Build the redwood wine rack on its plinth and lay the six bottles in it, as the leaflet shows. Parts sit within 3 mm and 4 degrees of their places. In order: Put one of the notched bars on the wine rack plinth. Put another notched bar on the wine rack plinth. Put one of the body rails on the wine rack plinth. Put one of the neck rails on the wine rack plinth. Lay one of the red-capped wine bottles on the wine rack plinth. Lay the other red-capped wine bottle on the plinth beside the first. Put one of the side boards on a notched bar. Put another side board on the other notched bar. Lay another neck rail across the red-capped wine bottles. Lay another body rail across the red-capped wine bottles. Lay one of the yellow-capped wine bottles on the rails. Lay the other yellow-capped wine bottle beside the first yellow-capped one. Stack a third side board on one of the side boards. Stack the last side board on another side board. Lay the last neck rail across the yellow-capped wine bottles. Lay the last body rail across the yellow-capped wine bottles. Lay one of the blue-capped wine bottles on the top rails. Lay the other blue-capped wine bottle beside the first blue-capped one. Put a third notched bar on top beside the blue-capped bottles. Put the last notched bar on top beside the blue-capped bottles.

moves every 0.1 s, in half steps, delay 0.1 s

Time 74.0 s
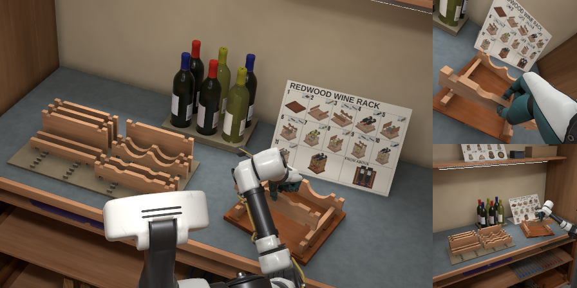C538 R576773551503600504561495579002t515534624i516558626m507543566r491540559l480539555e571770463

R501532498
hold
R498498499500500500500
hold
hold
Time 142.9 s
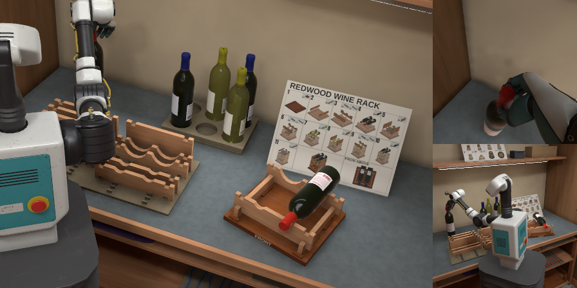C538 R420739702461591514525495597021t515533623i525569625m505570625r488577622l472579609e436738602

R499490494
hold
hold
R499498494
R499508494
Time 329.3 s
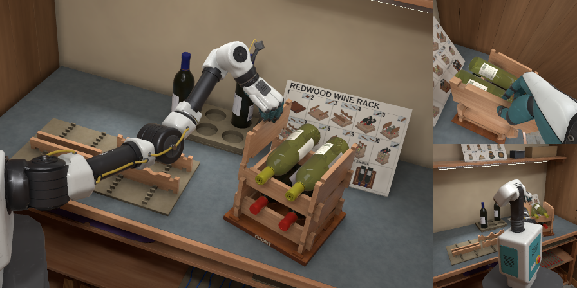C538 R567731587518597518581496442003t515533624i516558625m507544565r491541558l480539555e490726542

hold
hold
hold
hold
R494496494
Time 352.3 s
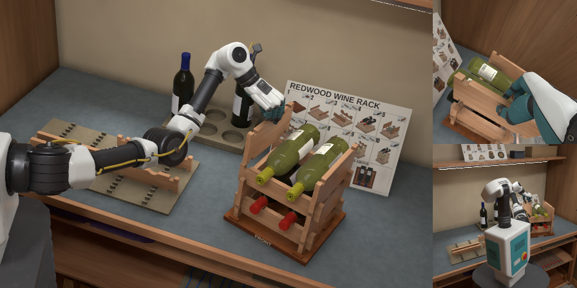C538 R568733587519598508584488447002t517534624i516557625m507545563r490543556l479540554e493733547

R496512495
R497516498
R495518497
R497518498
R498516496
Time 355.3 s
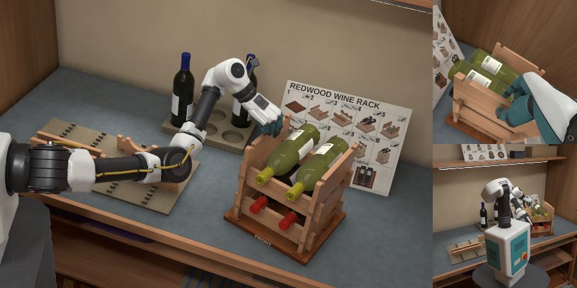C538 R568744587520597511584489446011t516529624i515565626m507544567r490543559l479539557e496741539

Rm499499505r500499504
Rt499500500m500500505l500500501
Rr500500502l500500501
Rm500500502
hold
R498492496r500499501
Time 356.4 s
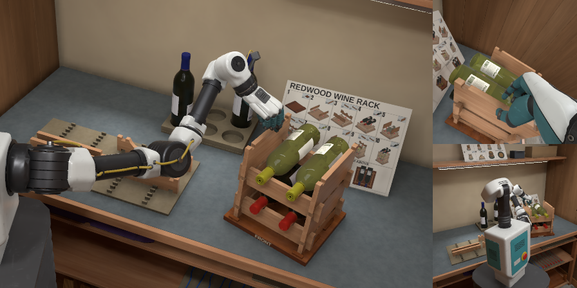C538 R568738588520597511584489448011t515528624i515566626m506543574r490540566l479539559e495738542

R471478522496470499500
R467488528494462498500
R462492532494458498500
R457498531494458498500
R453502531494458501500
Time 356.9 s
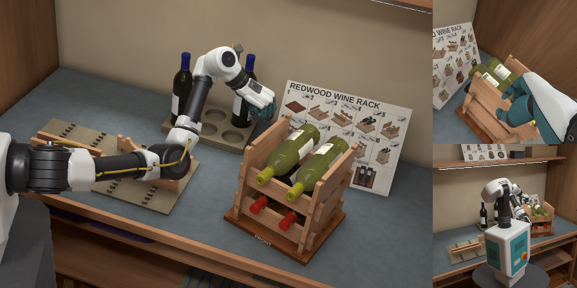C538 R561735594518598512595486473011t515528624i515566626m506543574r490540566l479539559e495740541

R447512529494456501500
R441520527493456500500
R432528522493458500500
R424534519494458501500
R417542516494456501500
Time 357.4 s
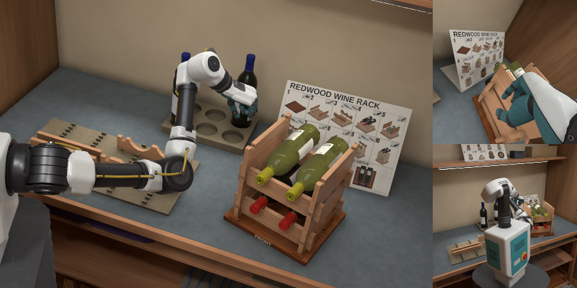C538 R547740601514598512599485508011t515528624i515566626m506543574r490540566l479539559e498745533

R412550513494456501500
R404558510494456501500
R401562508494458501500
R396564507494458501500e540428423
R393566508493456503500e531434444
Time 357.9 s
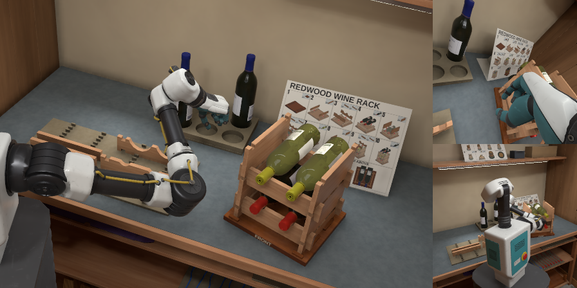C538 R526753603510599511590486542011t515528624i515566626m506543574r490540566l479539559e507742514

R391568504492456504500e513474466
R393568501494456506500e501510481
R397564498495456504500e485558487
R401560496496458502500e464602493
R399564492494458501500
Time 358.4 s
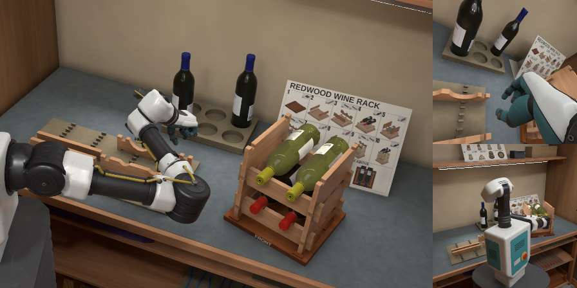C538 R502770603505600508569491572011t515528624i515566626m506543574r490540566l479539559e509738506

R400560491494458501500
R403556490494458501500
R411554489494460501500
R424546487497466501500
R442534490497474501500
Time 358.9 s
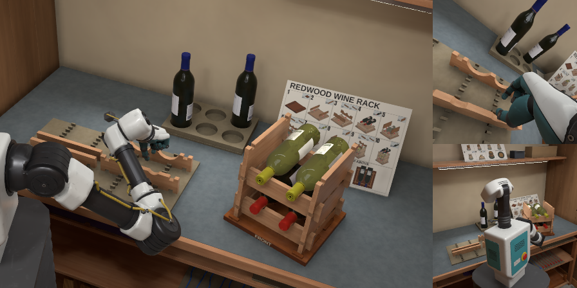C538 R480784600502600505541495591011t515528624i515566626m506543574r490540566l479539559e493769505

R467516492
R485506497500494500500
R496498499500498500500
hold
hold
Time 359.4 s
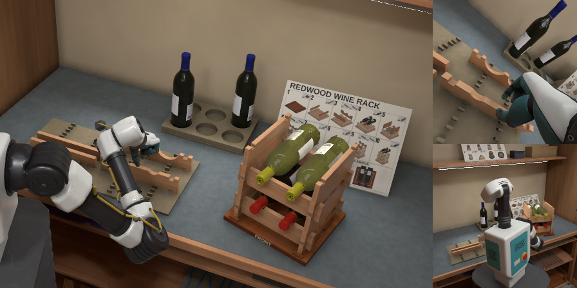C538 R474788599501600504533495594011t515528624i515566626m506543574r490540566l479539559e486776504

hold
hold
hold
R498498503
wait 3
R494508498
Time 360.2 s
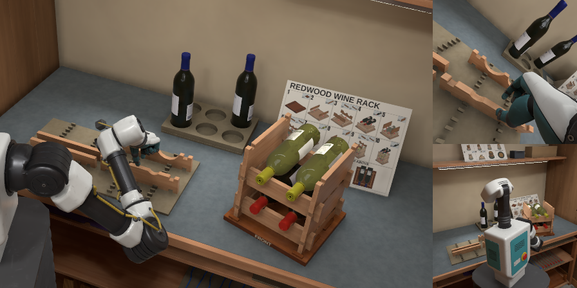C538 R474788599501600504533496594011t515528624i515566626m506543574r490540566l479539559e485776504

R491520499
R491532499
R494534501
R497532501
R498528499
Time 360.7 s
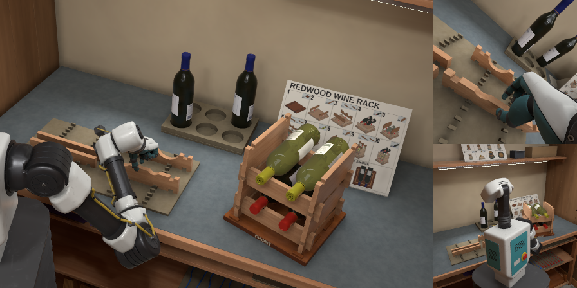C538 R473794599501600504533496594011t515528624i515566626m506543574r490540566l479539559e481780503

R498516499
hold
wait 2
Rt500504500i500494500
hold
Rt500504500i501494499
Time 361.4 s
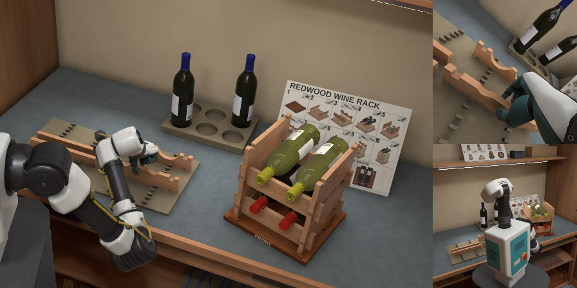C538 R473797599501600504533496594010t515529624i515565626m506543574r490540566l479539559e479782501

Rt500504500i501493499
hold
Rt500501499i500498499
Rt500506498i500495498m500500498r500500498l500500499
Rt501510497i501492497m500500497r500500497l501500497
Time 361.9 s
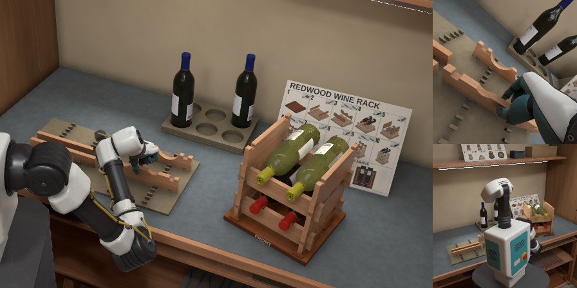C538 R473797599501600504533496594004t515532625i516558626m506543574r490540566l479539559e479782501

hold
Ri502491497m500500497r500500497l501501497
Rm500500497r500500497l501500497
Rm500500497
Ri501491497m500500497r500500497l500500498
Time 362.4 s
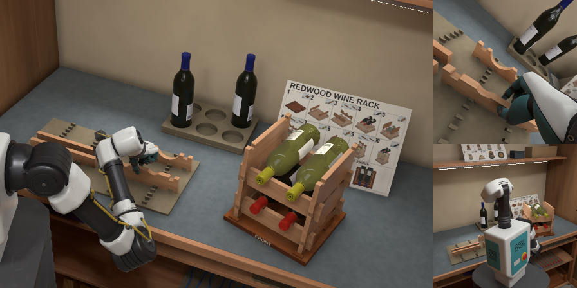C538 R473797599501600504533496594002t515533624i516558625m506544570r491540562l479540556e479782501

Rm500500497l501499501
hold
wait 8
R497480501
R497460501
R502432504
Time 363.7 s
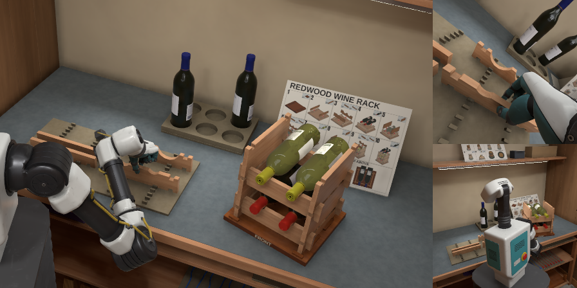C538 R473795599501600504533496594002t516533624i516558625m506544566r491540559l480538555e479782501

R508414506
R521398512
R534394518
R547394527500502500500
R555398532
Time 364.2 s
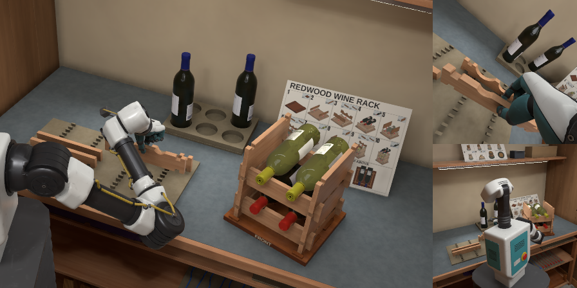C538 R478775602501600504533496594002t516533624i516558625m506544566r491540559l480538555e495766508

R563406535
R568410539
R573414539503500499500
R575416539
R578416531
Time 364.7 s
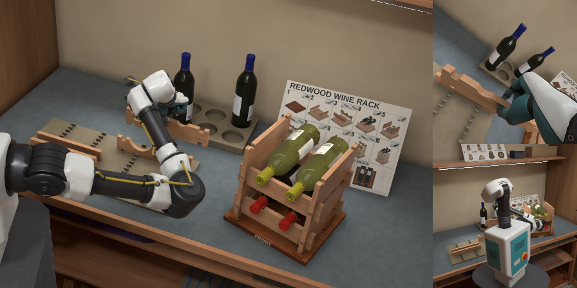C538 R495754610501600505534495594002t515533624i516558625m506544566r491540559l480538555e506743514

R579416526
R581416519
R580416513
R583414505
R582416500501502498500
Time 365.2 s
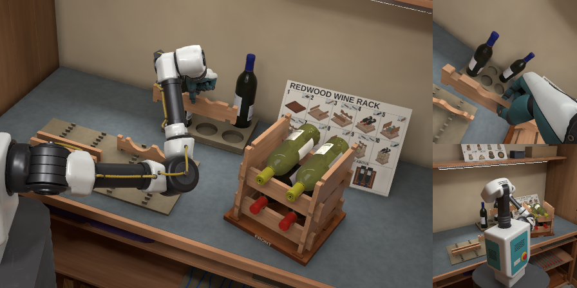C538 R515735616501600505533495594002t515533624i516558625m506544566r491540559l480538555e501742529

R581418494
R576424491
R564434490
R548448489
R527468492
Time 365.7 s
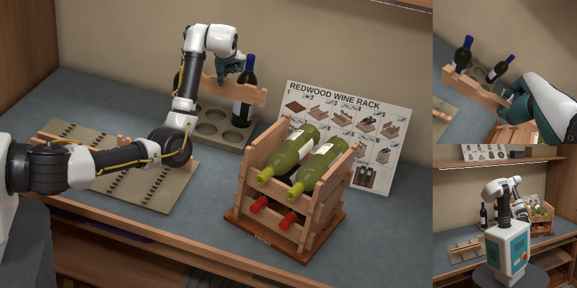C538 R533718615501600505534495594002t515533624i516558625m506544566r491540559l480538555e496731544

hold
hold
hold
hold
hold
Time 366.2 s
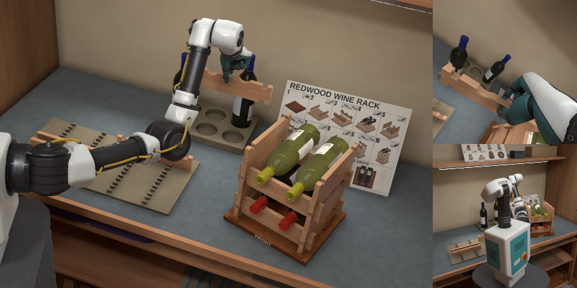C538 R536716615501600505534494594002t515533624i516558625m506544566r491540559l480538555e494727547

R496494495
R497494493
hold
hold
hold
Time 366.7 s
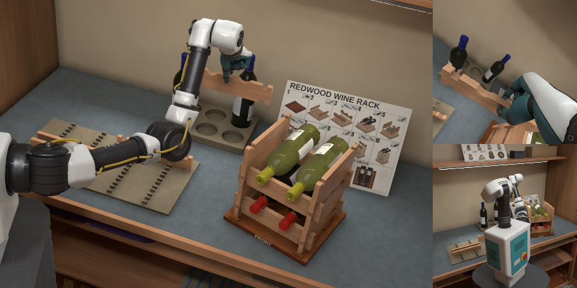C538 R536716614502600505534494594002t515533624i516558625m506544566r491540559l480538555e495727546

B500500499
B496499490
B488497473
R498494492500500500500 B480495455
R501492484 B474494442
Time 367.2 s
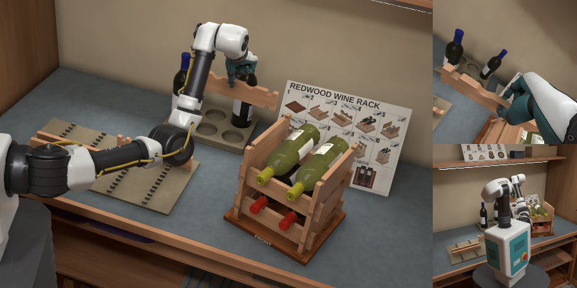C538 R542716606502600505539495592002t515533624i516558625m506544566r491540559l480538555e497727541

B471493436
B472494438
B477495448
B484497464
B493498482
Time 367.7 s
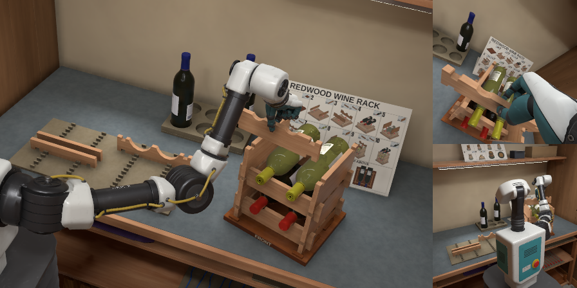C538 R566715554503600505557494582002t515533624i516558625m506544566r491540559l480538555e509727503

hold
hold
hold
hold
hold
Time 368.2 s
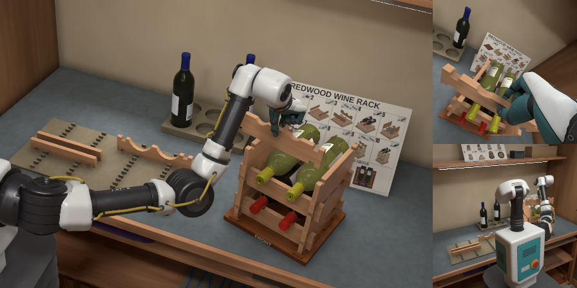C538 R568716553503600504558495581002t515533624i516558625m506544566r491540559l480538555e510727498

hold
hold
hold
hold
hold
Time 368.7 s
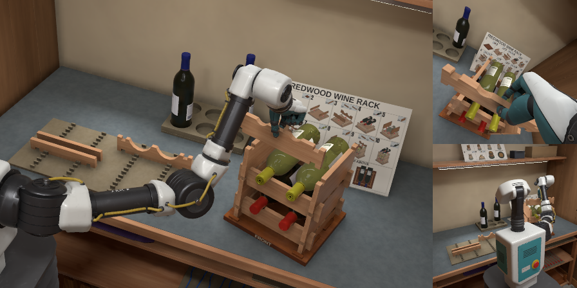C538 R568716552503600504558495581002t515533624i516558625m506544566r491540559l480538555e510727498

hold
R512506496
R526518498497502501500
R541530496496502502500
R543530497496502502500
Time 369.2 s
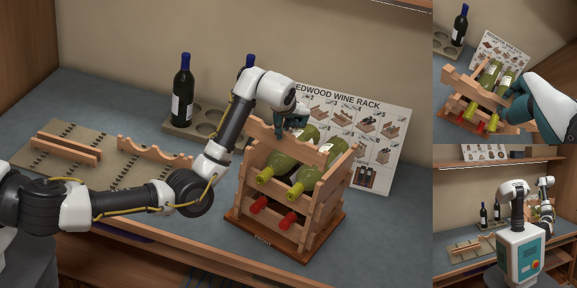C538 R571718552502600504559496581002t515533624i516558625m506544566r491540559l480538555e510727498

R531520497
hold
hold
hold
R495496497
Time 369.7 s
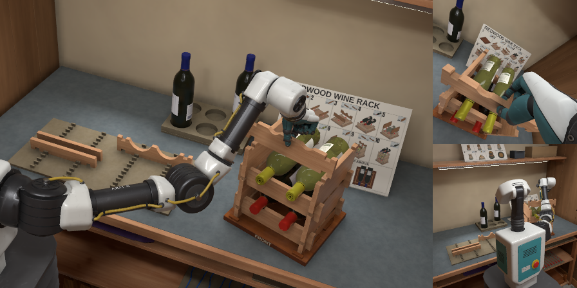C538 R577722552502600502559497580002t515533624i516558625m506544566r491540559l480538555e510725500

R497504498
R497514498
R496522495
R496522495
R498520496
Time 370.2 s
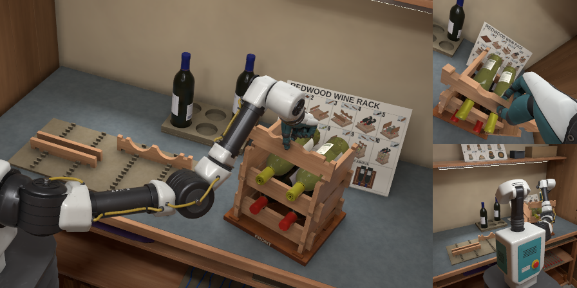C538 R577726551502600502559497580002t515533624i516558625m506544566r491540559l480538555e510727498

R496518499
R497516498
R497514498
R497516498
R494518498
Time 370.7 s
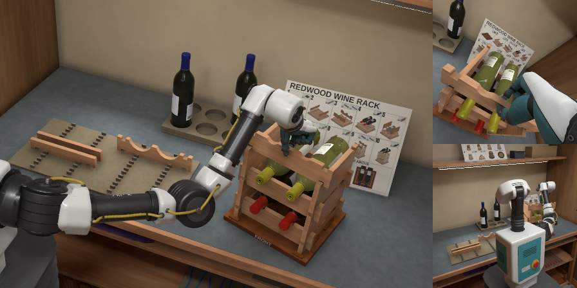C538 R577731551502600502559497580002t515533624i516558625m506544566r491540559l480538555e511731493

R495516497
hold
hold
hold
Rt501507498i501493498l500499501
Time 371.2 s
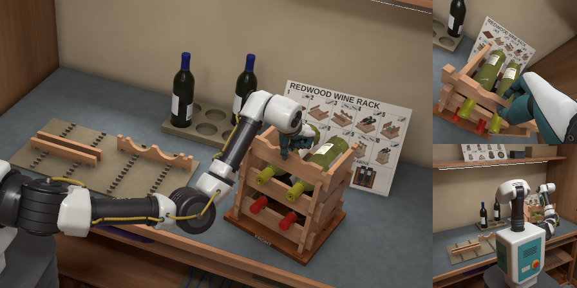C538 R577734551502600502559497580002t515533624i516558625m506544566r491540559l480538555e512733490

Rt500502499i500498499l500500501
Rt500499500i500501500l500501500
Rt500497500i500503500l500501500
Rt500496500i500504500
hold
Ri499504500m500500502r500500502l501500501
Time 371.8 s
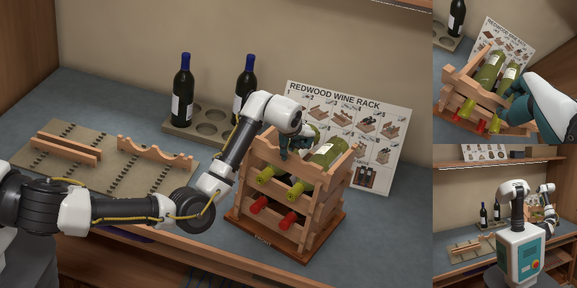C538 R577734551502600502559497580008t515530624i516561625m506544566r491540559l479539555e512733490

Rm500500505r500500503l500500502
Rr500500504
Ri500501500m500500505r499500504l500500502
Rm500500502r499501503
Rm500500502r500500502l500500502
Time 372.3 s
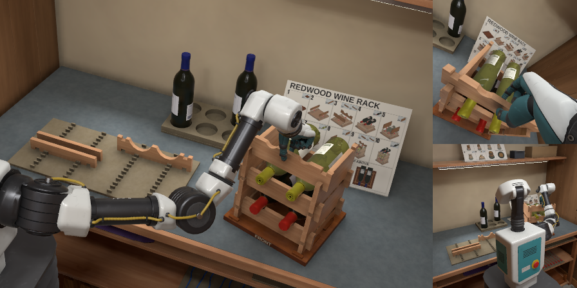C538 R577734551502600502559497580011t515528624i515565625m506543572r490540564l479539558e512733490

Rm500500502r500500502
hold
R497488498
R497472498
R495458504
R489452512500500500500
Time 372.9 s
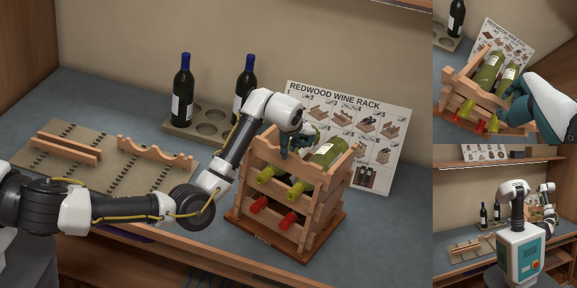C538 R577731551502600502559497580011t515528624i516565625m506543574r490540566l479539560e511732492

R480460533
R470468555
R456478579498498499500
R448486595498496499500
R439498598500494500500
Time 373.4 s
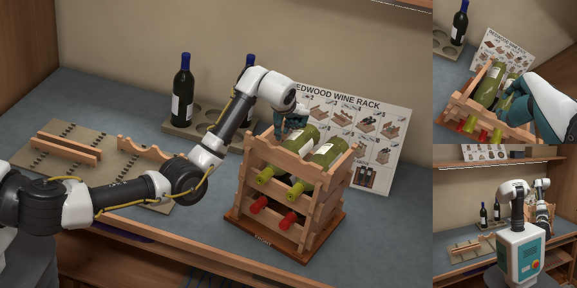C538 R571724563501600502559498581011t515528624i516565625m506543574r490540566l479539560e506726507

R432512594500494500500
R423528586501494498500
R419542578501494498500
R415550568501492498500
R413556562500492500500
